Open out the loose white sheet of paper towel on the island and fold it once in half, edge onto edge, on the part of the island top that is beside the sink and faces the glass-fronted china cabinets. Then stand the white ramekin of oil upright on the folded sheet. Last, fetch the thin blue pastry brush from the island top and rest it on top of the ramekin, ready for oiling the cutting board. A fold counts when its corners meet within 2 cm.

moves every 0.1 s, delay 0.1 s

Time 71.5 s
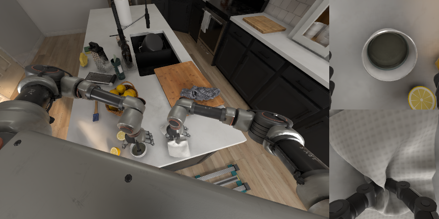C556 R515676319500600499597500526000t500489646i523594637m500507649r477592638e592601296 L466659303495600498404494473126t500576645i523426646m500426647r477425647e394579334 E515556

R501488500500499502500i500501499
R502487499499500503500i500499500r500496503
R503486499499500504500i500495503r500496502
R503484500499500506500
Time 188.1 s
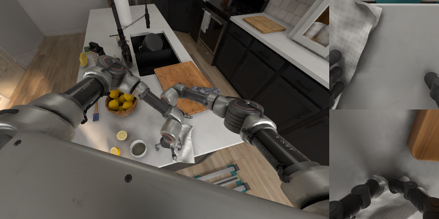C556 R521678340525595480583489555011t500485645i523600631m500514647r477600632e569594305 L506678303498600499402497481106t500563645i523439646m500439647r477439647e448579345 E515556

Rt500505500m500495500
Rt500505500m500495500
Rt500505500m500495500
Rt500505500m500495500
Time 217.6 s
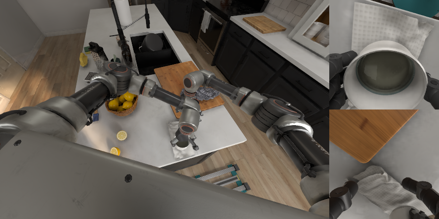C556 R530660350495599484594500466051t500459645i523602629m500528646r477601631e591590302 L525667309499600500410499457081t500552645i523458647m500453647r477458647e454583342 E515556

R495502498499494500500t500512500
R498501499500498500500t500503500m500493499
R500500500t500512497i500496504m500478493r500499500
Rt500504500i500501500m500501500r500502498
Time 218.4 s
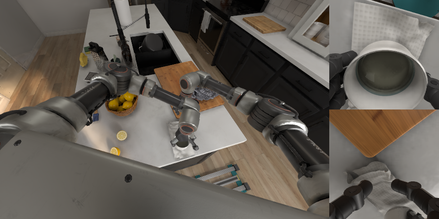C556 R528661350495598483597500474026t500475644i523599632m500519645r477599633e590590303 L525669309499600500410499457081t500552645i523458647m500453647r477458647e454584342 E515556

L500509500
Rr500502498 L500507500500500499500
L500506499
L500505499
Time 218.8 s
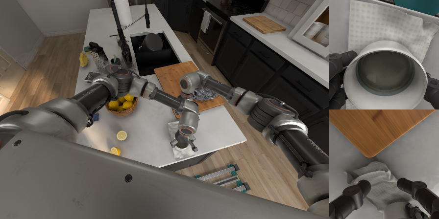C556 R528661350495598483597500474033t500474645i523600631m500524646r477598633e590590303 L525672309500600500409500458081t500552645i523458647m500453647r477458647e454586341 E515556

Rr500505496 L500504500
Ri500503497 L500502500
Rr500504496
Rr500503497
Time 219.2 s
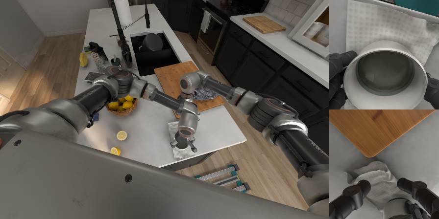C556 R528661350495598483597500474033t500473645i523600631m500524646r477600631e590590303 L525674309500600500409500458081t500552645i523458647m500453647r477458647e454587341 E515556

Ri500504497r500503497
hold
Ri500502498 L500498500
L499494500
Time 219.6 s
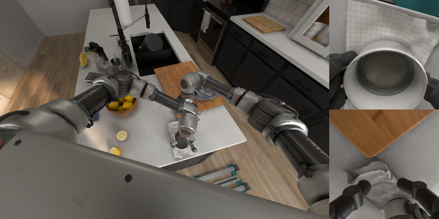C556 R528661350495598483597500474033t500473645i523603629m500524646r477600632e590590303 L525674309500600500409501458081t500552645i523458647m500453647r477458647e454587341 E515556

Rr500504496 L498489499
L496487497500500501500
L494488495
L489491492
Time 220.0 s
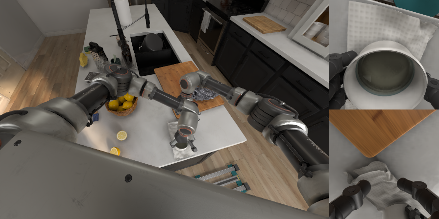C556 R528661350495598483597500474033t500473645i523603629m500524646r477600631e590590303 L524670308500600501409500458081t500552645i523458647m500453647r477458647e453584342 E515556

L484495489
L481499487
R498501500500499500500t500503500m500497500r500503498 L480501486
R493503499500496499500t500505500m500496500 L481502486
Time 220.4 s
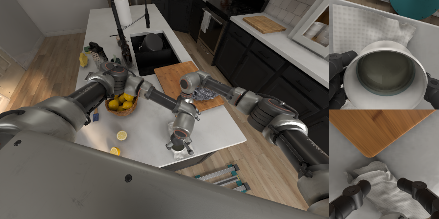C556 R528661350495598483597500474033t500474645i523603629m500524646r477600631e590591303 L517668303500600501409500457081t500552645i523458647m500453647r477458647e448584343 E515556

R487506498500493499500m500496500 L484503488
R483508497499491498500t500505500m500496500 L490506493
R481509497499490498500t500504500m500496500 L495509497
R480509497500490498500t500503499i500499501m500495499 L498509499499500500500
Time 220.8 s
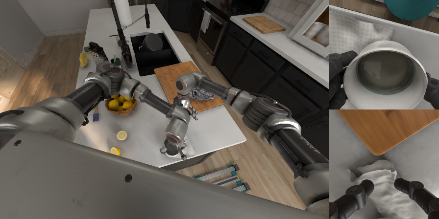C556 R523663349499598482599498483024t500478645i523603629m500520646r477602629e584591304 L511670299500600501409500457081t500552645i523458647m500453647r477458647e446585343 E515556

R481508497500490498500t500513495i500495504m500481492r500496504 L500508500
R481508497500489498500t500502499i500499500m500497499r500500501 L501506500
R481509497499490498500t500510497i500497502m500487495r500497503 L500505500
R482509496499491498500t500496502i500503498m500508504r500501499
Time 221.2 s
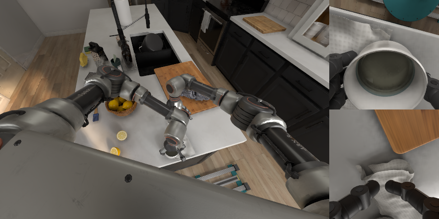C556 R514668348505598482600495501006t500486642i523600631m500509643r477601630e571591306 L511674299500600500409500458081t500552645i523458647m500453647r477458647e446587342 E515556

R483508497500492499500t500496503m500508504r500502498
R487506498 L500501500
R490504498500498500500
R495502499
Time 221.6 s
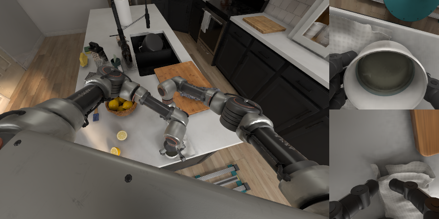C556 R508670347508598481599494510014t500483645i523603629m500515646r477601631e565592306 L511674299500600500409500458081t500552645i523459647m500453647r477458647e446587342 E515556

Rt500499500
hold
hold
R500500500
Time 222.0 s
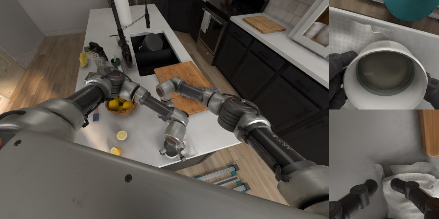C556 R506671346509598481599493511016t500482645i523603629m500516647r477601631e563592306 L511674299500600500409500457081t500552645i523459647m500453647r477458647e446587342 E515556

hold
R500503500
R500508499
R500511499501501500500
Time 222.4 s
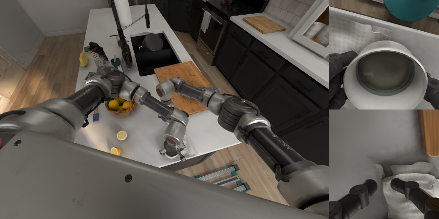C556 R506671346508598481599493511016t500482645i523603629m500516647r477601631e563592306 L511674299500600500409500457081t500552645i523459647m500453647r477458647e446587342 E515556

R500511499
R500511499
R500511499
R500507500
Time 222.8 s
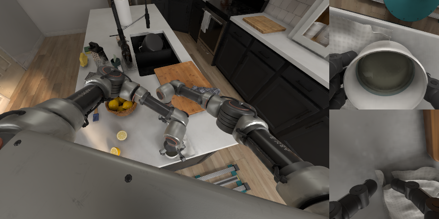C556 R506677346508598482599493510016t500482645i523603629m500516647r477601631e562595304 L511674299500600500409500457081t500552645i523459647m500453647r477458647e446587342 E515556

hold
hold
Rt500501500m500499500
Rt500505500m500495500
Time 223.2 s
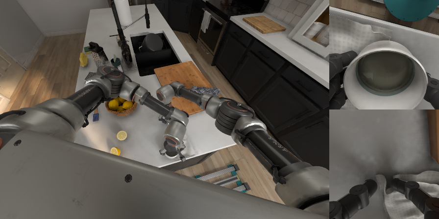C556 R506678346508598482599493510016t500482645i523603629m500516647r477601631e561595304 L511674299500600500409500457081t500552645i523459647m500453647r477458647e446587342 E515556

hold
R500501500t500505500m500495500
Rt500505500m500495500
Rt500505500m500495500
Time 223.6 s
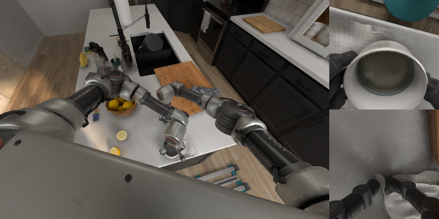C556 R506678346508598482599493510008t500486645i523603629m500512647r477601631e561595304 L511674299500600500409500457081t500552645i523459647m500453647r477458647e446587342 E515556

Rt500505500m500494500
Rt500505500m500494500
Rt500505500m500494500
R500500500t500504499m500495499
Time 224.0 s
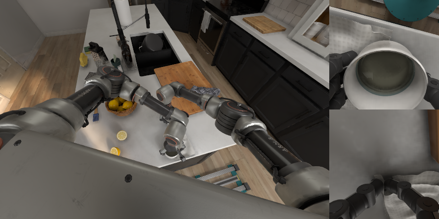C556 R506678346508598482599493510000t500490646i523603629m500507648r477601631e561595304 L511674299500600500409500457081t500552645i523459647m500453647r477458647e446587342 E515556

Rt500506497i500499501m500491496r500501499
Rt500507497i500497503m500490496r500499501
Ri500496504r500497502
Ri500496504r500497502
Rr500498502
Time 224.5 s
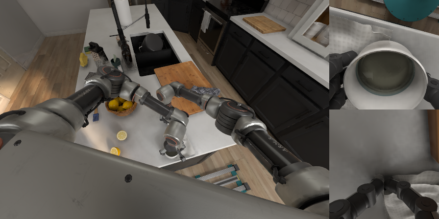C556 R506678346508598482599493510000t500490646i523599632m500507648r477598633e561595304 L511674299500600500409500457081t500552645i523459647m500453647r477458647e446587342 E515556

Ri500498502r500495504
R500498500500501499500i500498501
R501495500500503499500r500498502
R502493501499505500500
R504493501499506500500
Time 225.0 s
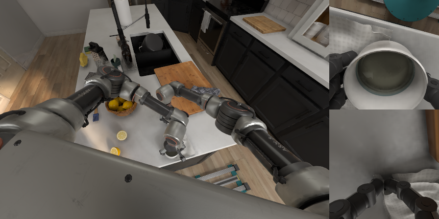C556 R506677345509598482599493508000t500490646i523593637m500507648r477593637e562595305 L511674299500600500409500457081t500552645i523459647m500453647r477458647e446587342 E515556

R506495501500506500500i500504497r500501499
R507497501500505500500
R508499500500505500500
R509500500500506500500r500499501
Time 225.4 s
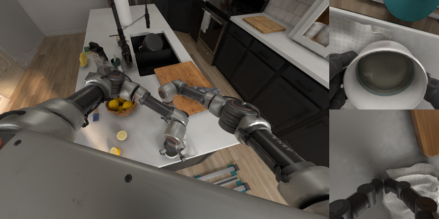C556 R509675346507598481600493499000t500490646i523593638m500507648r477595636e566594305 L511674299500600500409500457081t500552645i523459647m500453647r477458647e446587342 E515556

R509501500500506500500r500498501
R508500500500505500500r500499501
R508500500499505500500
R508500501499505500500r500499500
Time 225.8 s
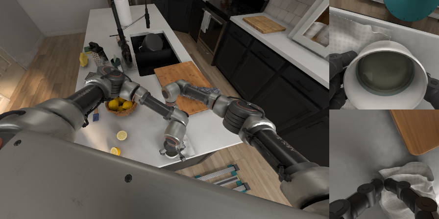C556 R512675346506598481599493491000t500490646i523593637m500507648r477593637e569595305 L511674299500600500409500457081t500552645i523459647m500453647r477458647e446587342 E515556

R506501501500504500500r500502499
Rr500501499
Rr500498501
R500500500r500498501
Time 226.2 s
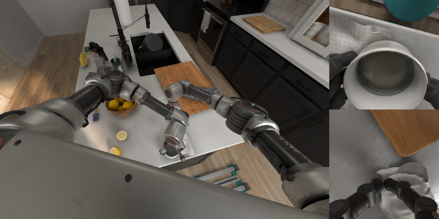C556 R515675346504598480599493486000t500490646i523593637m500507648r477594636e571595304 L511674299500600500409500457081t500552645i523459647m500453647r477458647e445587342 E515556

Rr500498502
R502501500500502500500r500499501
R504502499500506500500
R505503499500507500500r500502499
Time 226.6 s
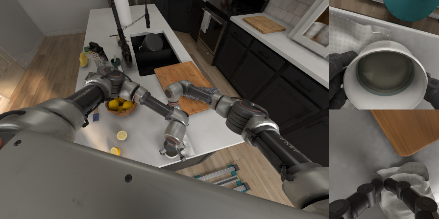C556 R515675346504598480599493485000t500490646i523593637m500507648r477592638e572595304 L511674299500600500409500457081t500552645i523459647m500453647r477458647e446587342 E515556

R504504500500506500500r500501499
R501505500r500501499
R499506500500501500500
Rr500499500
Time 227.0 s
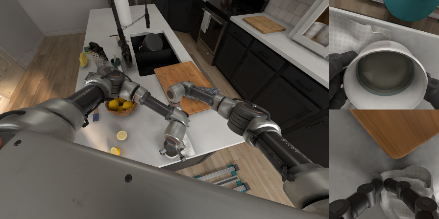C556 R516677346502598480597493477000t500490646i523593637m500507648r477592638e573596303 L511674299500600500409500457081t500552645i523459647m500453647r477458647e445587342 E515556

Rr500498501
hold
hold
R500501500
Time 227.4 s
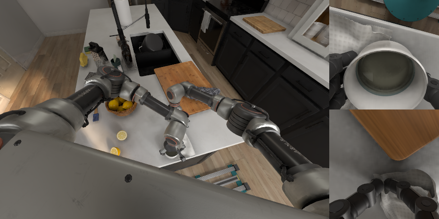C556 R516678346502598480597493476000t500490646i523594637m500507648r477591638e573597303 L511674299500600500409500457081t500552645i523459647m500453647r477458647e446587342 E515556

Ri500503497m500491496
Rt500503498i500504497m500496497r500504498
Rt500496499i500508494m500504498r500509494
Rt500493499m500508499r500510492
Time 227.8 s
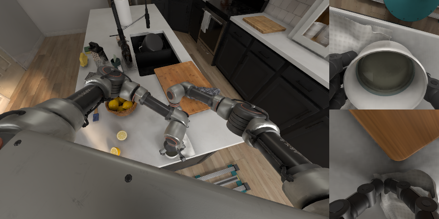C556 R516678346502598480597493476000t500490646i523594637m500507648r477592637e573597303 L511674299500600500409500457081t500552645i523459647m500453647r477458647e446587342 E515556

Rt500492499i500507494m500509499
Ri500504496m500506500
Rt500497500i500503497r500504496
hold
